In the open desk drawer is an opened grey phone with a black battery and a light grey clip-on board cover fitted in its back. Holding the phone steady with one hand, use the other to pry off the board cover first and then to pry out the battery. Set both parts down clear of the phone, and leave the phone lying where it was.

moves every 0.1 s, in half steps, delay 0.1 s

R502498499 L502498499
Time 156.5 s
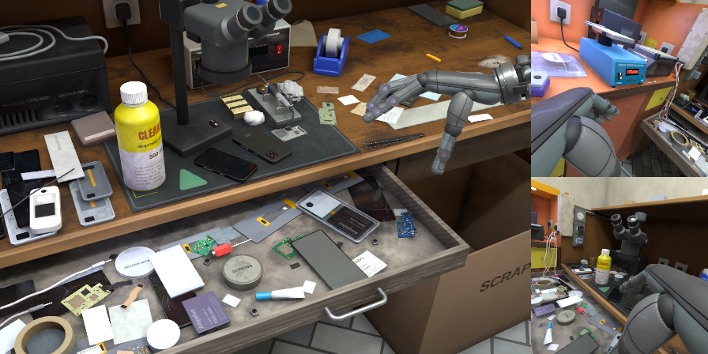C538 R559635451445580477422462550114t518487647i525624648m505625649r485625645l467623622e680561466 L454635289495563577600501506114t518513647i525376648m505376649r485375645l467377622e537646198

hold
Ri501500500r500488501l500497501
Ri502500500m502500500r500451492l502474508
Ri503500500r502431465l507437495
Rm502500500r503444438l509430461
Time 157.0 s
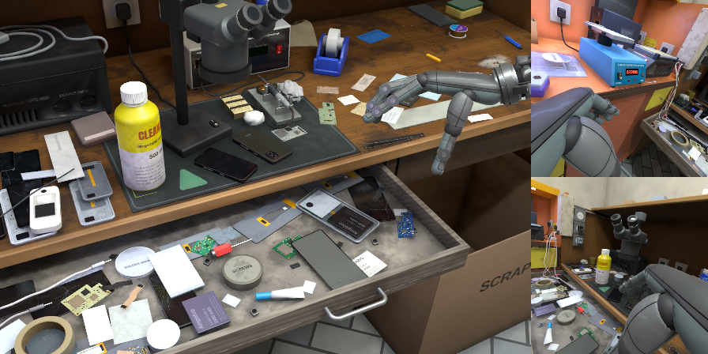C538 R559635451445580476422462550114t518487647i527624649m506625649r485587641l468603629e680561466 L454634290495563577600501506114t518513647i525376648m505376649r485375645l467377622e536646198

Rr503476447l506457446
Rl501490460
Rr500500493l500501485
Rr500500498l501500497
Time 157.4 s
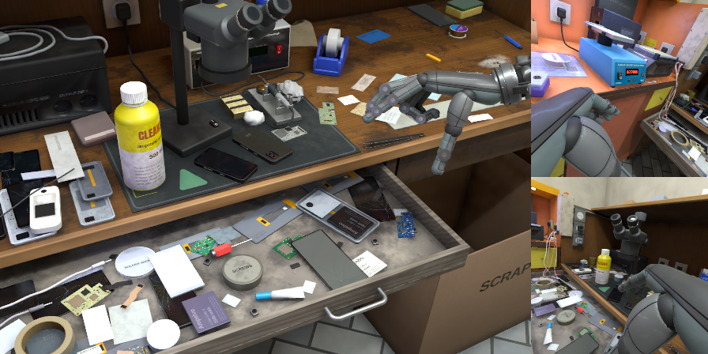C538 R559635451445580476422462550114t518487647i528624648m507625649r488548580l474545575e680561466 L454634290495563577600501506114t518513647i525376648m505376649r485375645l467377622e536646198

Rl501500498
Li501500500r500513501l500503501
Li502500500m501500500r500549492l502526508
Rl500501498 Li503500500m502500500r502569465l507563495
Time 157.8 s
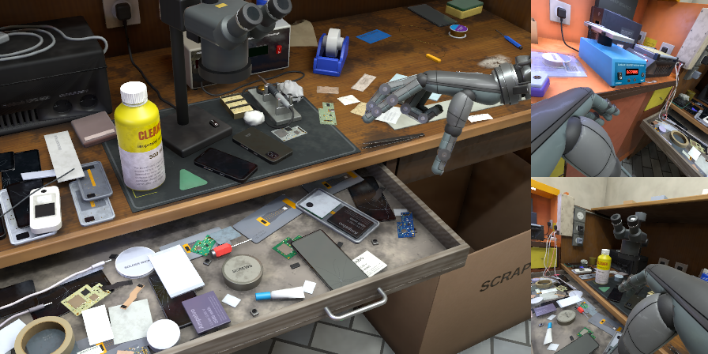C538 R559635451445580476422462550114t518487647i528624648m507625649r488548579l475545573e680561466 L454634290495563577600501506114t518513647i526376649m505376649r485385646l467381624e536646198

Lm502500500r503556438l509570461
Lm502500500r503524447l506543446
Ll501510460
Ll500499485
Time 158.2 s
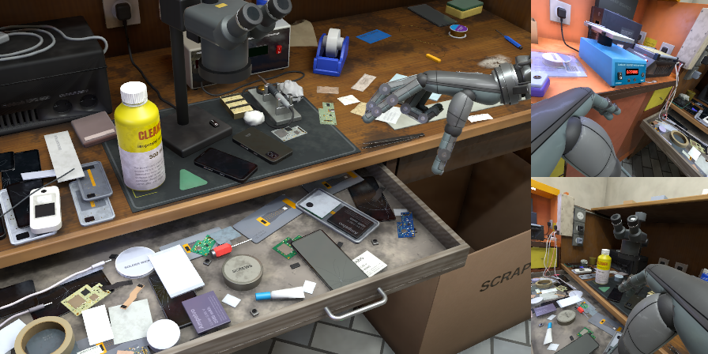C538 R559635451445580476422462550114t518487647i528624648m507625649r488548579l475546571e680561466 L454634290495563577600501506114t518513647i528376648m507376649r488452582l475456582e536646198

Ri500499500 Li500501500r500500498l500498494
R501498502506504501500t500504501i500494501m500496500 L500498507505500496500t500497501i500506501m500504500
R498500507514508499500t500507501i500491501m500493500 L501496522513502490500t500493501i500509501m500507500
R494502512523514498500t500509501i500490500m500490500 L502494539521504482500t500490501i500510500m500510500
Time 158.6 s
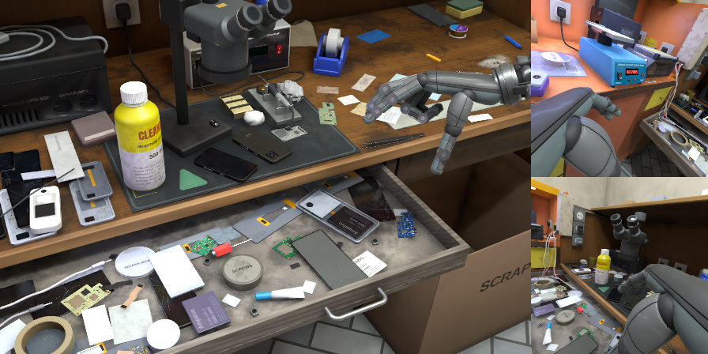C538 R559636451445581479423460550110t518491648i528617650m507621649r488548579l475546571e681563465 L454634291496562579600499505110t518509648i528383650m508380649r488452579l474453572e536647199

R490506517530516493500t500510500i500490500m500490500 L503490550528506477500t500490500i500510500m500510500
R489510518533518490500t500510500i500490500m500490500 L502486559530506473500t500491500i500503500m500505500
R487512520535520486500t500510500i500490500m500490500 L502482563533506470500t500496500i500503500m500505500
R487514522536520481500t500510500i500496500m500489500 L505480566534506469500i500501500m500501500
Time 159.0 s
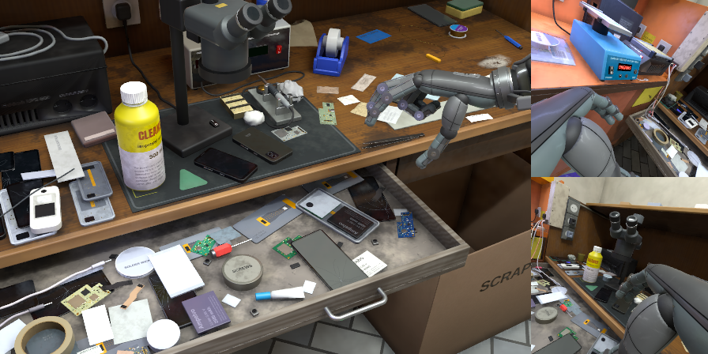C538 R557637455447585499426455551083t518504648i528604649m507607649r488548579l475546571e684578462 L455632300506549587599485501090t518498648i528391649m508389649r488452579l474453572e533649206

R484514525534518475500t500504500i500496500m500495500 L507476570536508468500t500489501i500507500m500506500r500500498l501500498
R482516526530514470500t500503500m500496500 L507474570536510468500t500498500i500501500m500502500r500500499l501500499
R480516523526510468500i500499500 L507470570535510466500t500493500i500503500m500505500r500500499l500500499
R479518518522506463500t500513500i500495500m500493499r500500498l500500498 L509466568533512468500t500504499i500497500m500499500r500500501l500500501
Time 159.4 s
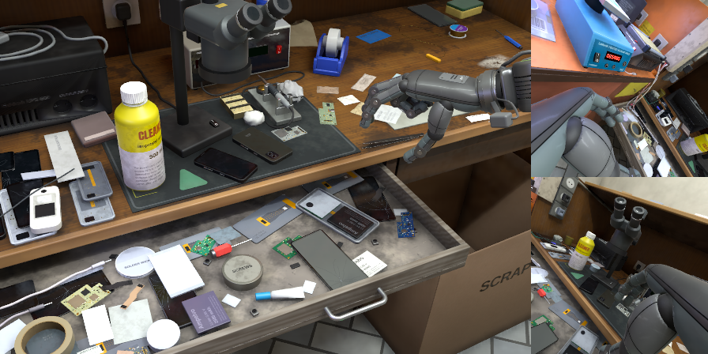C538 R555640460458589516425456550073t518510648i528600649m507601649r488548579l475546571e681594459 L456628311516531594595470493081t518493649i528395649m508393649r488452578l475453570e531651213

R480518513518502461500t500501500i500499500m500499500r500500499l501500500 L510462567533512468500
R480520507514496459500t500499500r500500501 L512460566533512468500
R481522502510492457500r500500501l500500501 L511458564532514466500t500502500
R481522494506486458500 L512456563532514466500
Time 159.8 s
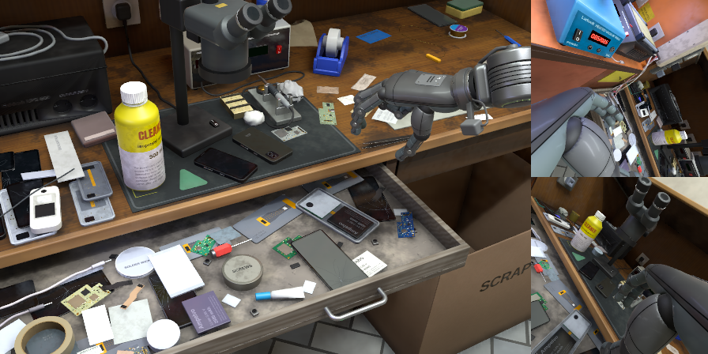C538 R552644463478594526418468547068t518513648i528599649m507599649r488548579l475546571e671610458 L458622322526510596588456480085t518495648i528392649m508392649r488452578l475453571e527653222

R483522488502482459500 L512454563532516466500
R484524485497476462500 L513452560530516467500
R486524481494472465500 L514450559529516466500
R486522481493468468500 L516446558529518466500
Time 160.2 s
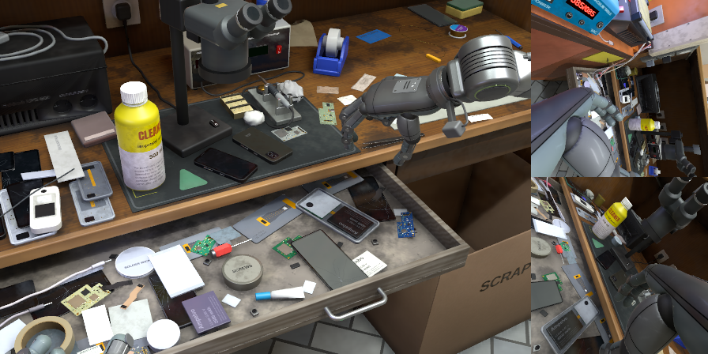C538 R550649462498597525407489536069t518512648i528599649m507599649r488548579l474546571e656620458 L461612333535485592574444463086t518496648i528392649m508392649r488452578l475453571e523653235

R487522482491466472500 L516446555529518466500
R487520482491464474500 L516444555529520466500
R490520483488462477500 L517444552528520467500
R491518484488460481500 L517442552528522467500
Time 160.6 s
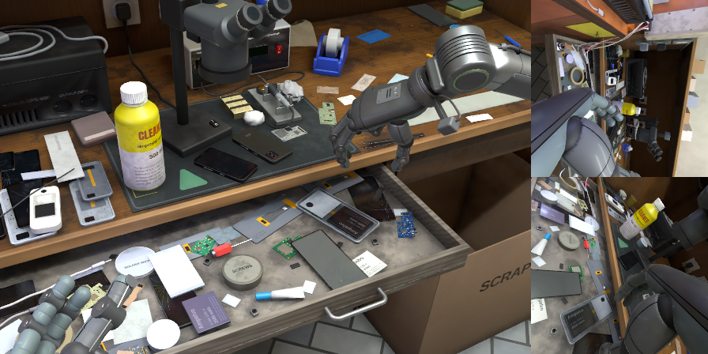C538 R548653459509597521402505518069t518512648i528599649m507599649r488548579l474546571e649622459 L463603342539463584558439446086t518496648i528392649m508392649r488452578l475453571e521653245

R491518484488458484500 L517440550526522465500
R492518486488456487500 L516442545525522466500
R492518486487456490500 L514446539523520470500
R495518486487456492500 L513456530518516477500
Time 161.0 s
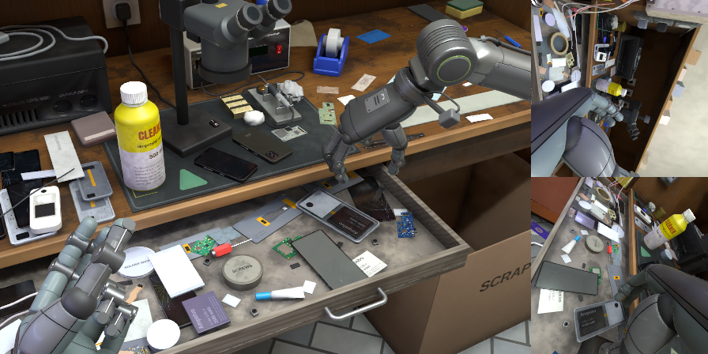C538 R547656457513598517401515493069t518512648i528599649m507599649r488548579l474546571e646622460 L466593350540445573539438432086t518496648i528392649m508392649r488452578l475453571e519652255

R495516486486456495500 L509470518512512486500
R495514486486456498500
R495514486486456501500
R496514488487456502500
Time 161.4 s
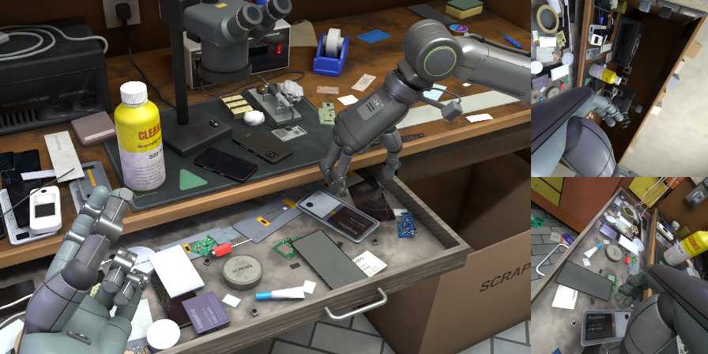C538 R546659455512598514406516471069t518512648i528599649m507599649r488548579l474546571e644622461 L467590352540439568532439427086t518496648i528392649m508392649r488452578l475453571e518651258

R496516488488456504500
R496516491489456506500
R494518495489458508500
R493518500489460508500
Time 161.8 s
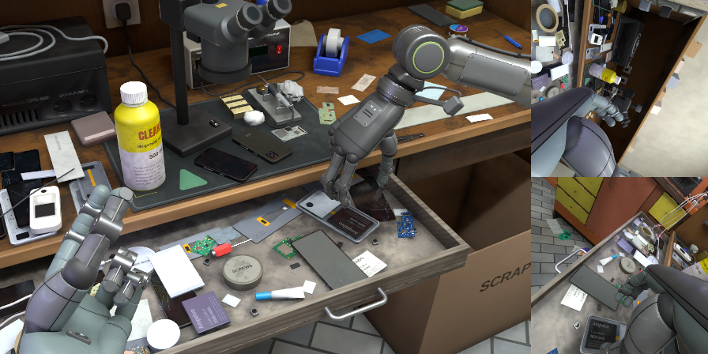C538 R545662453507599509417511446069t518512648i528599649m507599649r488548579l474546571e642623460 L467589352540439568531439427086t518496648i528392649m508392649r488452578l475453571e518651258

R492520503489460508500
R490524510490464507500
R485530524494474505500
R481530532
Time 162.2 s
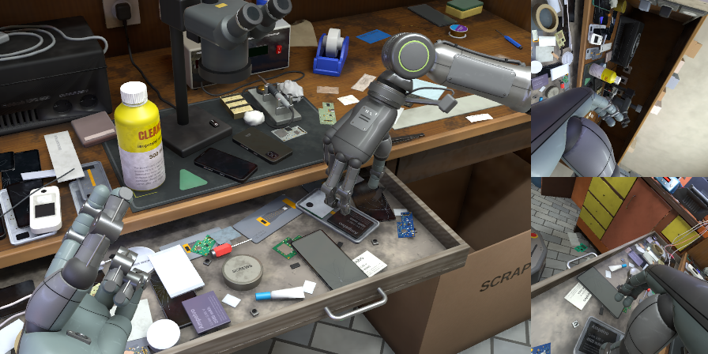C538 R543666455501600504429504430069t518512648i528599649m507599649r488548579l474546571e639625459 L467589352540439568531439427086t518496648i528392649m508392649r488452578l475453571e518651258

R486522525498494501500
hold
hold
R500498500
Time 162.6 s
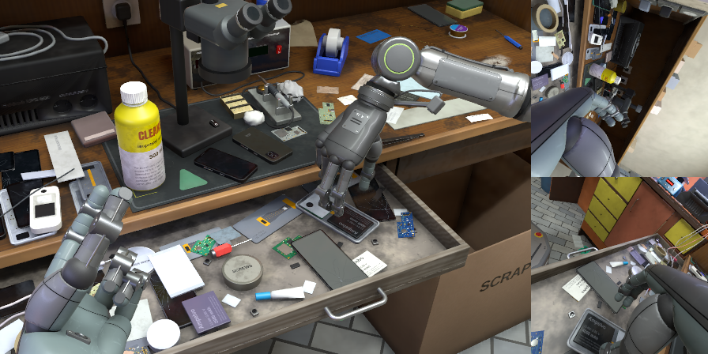C538 R541669458501600503431503428069t518512648i528599649m507599649r488548579l474546571e636627459 L467590352540439568531439427086t518496648i528392649m508392649r488452578l475453571e518651258

hold
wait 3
R503494498 L502496496
hold
hold
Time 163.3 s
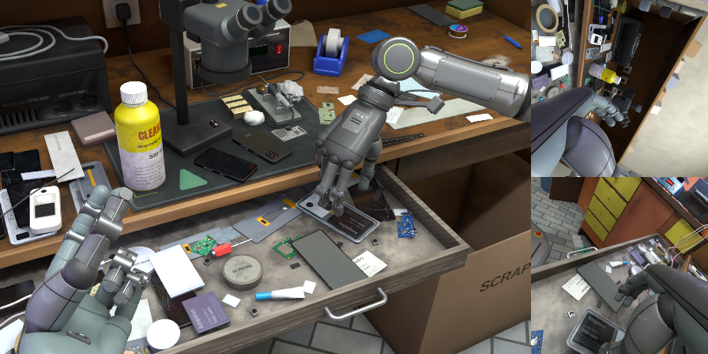C538 R541669458501600503431503428069t518512648i528599649m507599649r488548579l474546571e636627459 L467589352540439568531439427086t518496648i528392649m508392649r488452578l475453571e518651258

R500496497
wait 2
R502510503
R502524509
R504540515
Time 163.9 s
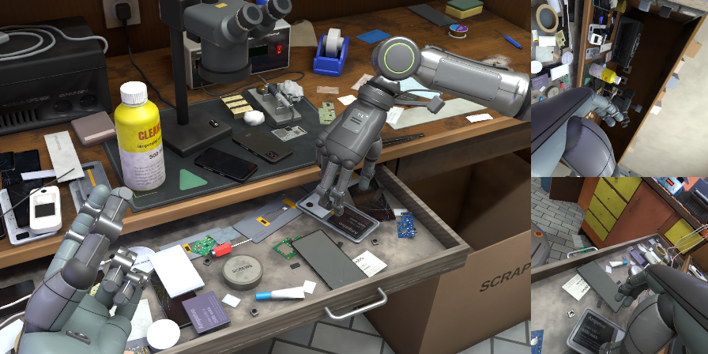C538 R541671459501600504431503428069t518512648i528599649m507599649r488548579l474546571e636627458 L467589352540439568531440427086t518496648i528392649m508392649r488452578l475453571e518651258

R503548518
R503552518
R502554513501500502500
R502552509
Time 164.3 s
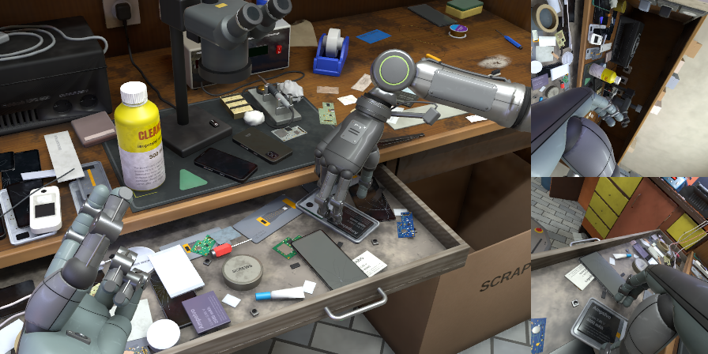C538 R541679461500600503431503428069t518512648i528599649m507599649r488548579l474546571e635631456 L467589352540439568531439427086t518496648i528392649m508392649r488452578l475453571e518651258

R502546503
R502530499
hold
hold
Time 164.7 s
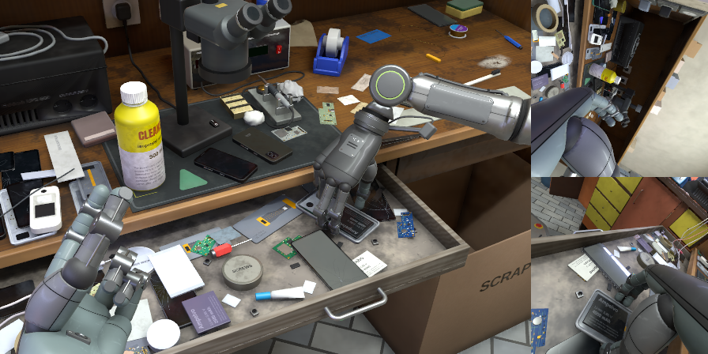C538 R541684462500600503431502428070t518512648i528600649m507600649r488548579l474546571e634633453 L467589352540439568531440427086t518496648i528392649m508392649r488452578l475453571e518651258

hold
Rm501499500
hold
hold
R502502499t500504500m500498500l501500499
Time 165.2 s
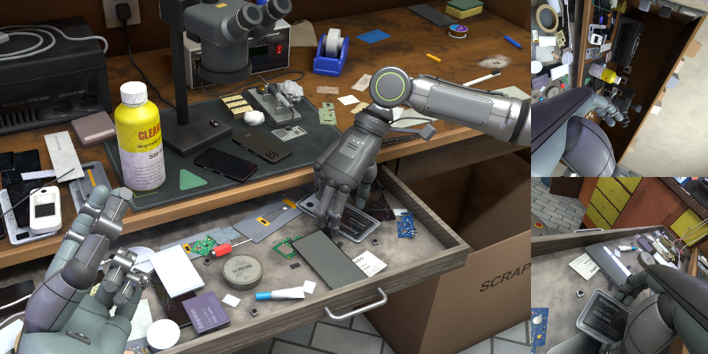C538 R541685462500600504431502428071t518511648i528600649m508600649r488548579l474546571e634633453 L467589352540439568531440427086t518496648i528392649m508392649r488452578l475453571e518651258

Rt500510499i500496499m499495499r500501497l501501497
Rt501516499i500493500m499492499r500500496
R502502499l501500497
R502504499t501510499i499495500m500495499r500500497l501500497
Rt501507500i500497500m500496500r500500497
Rt500505500i500498500m500497500r500500497l500500497
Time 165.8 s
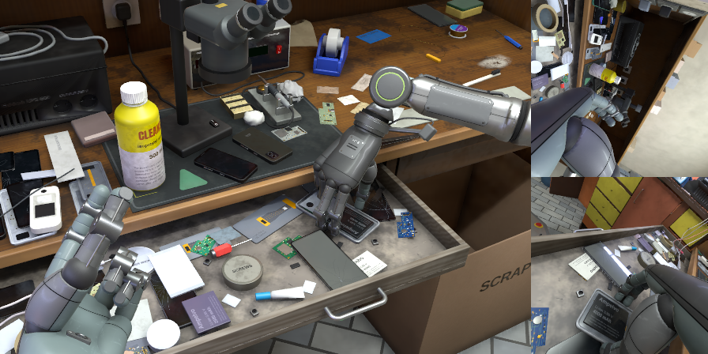C538 R541685462500600504431502428069t518513648i528600649m507600649r488548574l475547566e634634453 L467589352540439568531440427086t518496648i528392649m508392649r488452578l475453571e518651258

Rt500504500i500499500m500498500r500501497l500500497
Rt500503500l500501498
Rt500502500m500499500r499501500l500501501
Ri499500500r499501502l500500502
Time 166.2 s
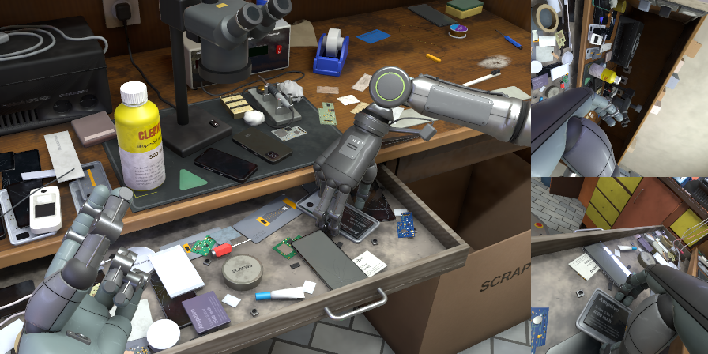C538 R541685462500600504431502428070t518512648i528600649m507600649r489549570l475548564e634634453 L467589352540439568531440427086t518496648i528392649m508392649r488452578l475453571e518651258

Rt500501500r500500503l500499503
Rt501502500
Rt501504500i500499500m500498500
R502498499500500500500t501507500i500497500m500496500l501500500
Rt501517499i500492500m500492499r500501499l501501499
R502496499t502527497i499487500m500487498r500501497l501501498
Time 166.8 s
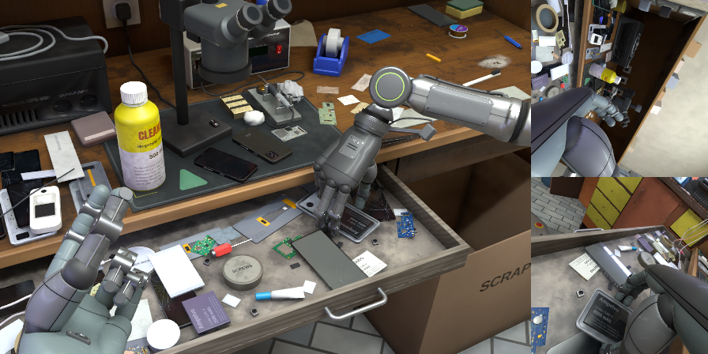C538 R541685462500600504431502428071t518512648i528600649m507600649r488549574l474547567e634634453 L467589352540439568531440427086t518496648i528392649m508392649r488452578l475453571e518651258

R502494499t502530495i499485499m500485497l500501497
R502494499t502531495i499484499m499484497r499501497
Rt502529495i499484498r499501497l500501497
Rm500487498r500501497
